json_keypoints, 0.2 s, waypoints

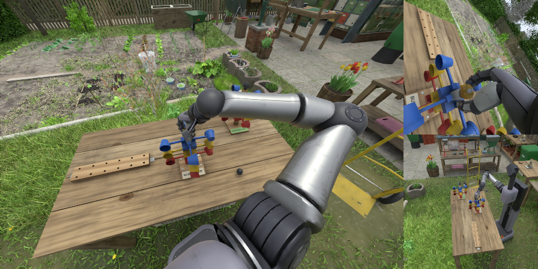R 421 -180 262, -2 0 -100, 98 19 -2, 37, tips 13 14 104, 20 64 105, 6 64 106, -8 33 55. Base. Head -33 50. Camera 114 -45 645, 54 -35 -77, -54 -84 0
{"arm": {"points": [423.8, -180.0, 381.9, 393.2, -185.0, 262.6, 449.3, -174.3, 261.4], "thumb": [12.9, 14.3, 104.3], "index": [20.4, 63.5, 104.8], "middle": [5.6, 64.5, 105.5], "ring": [-8.1, 33.4, 55.5]}, "base": [0.0, 0.0, 0.000], "head": [-0.576, 0.871]}

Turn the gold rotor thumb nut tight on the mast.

{"arm": {"points": [422.0, -179.4, 382.5, 402.9, -201.5, 262.7, 441.1, -158.7, 262.4], "thumb": [12.4, 14.6, 105.0], "index": [20.4, 63.6, 104.8], "middle": [5.5, 64.4, 105.5], "ring": [-8.1, 33.4, 55.6]}, "base": [-0.3, -0.5, 0.000], "head": [-0.573, 0.871]}
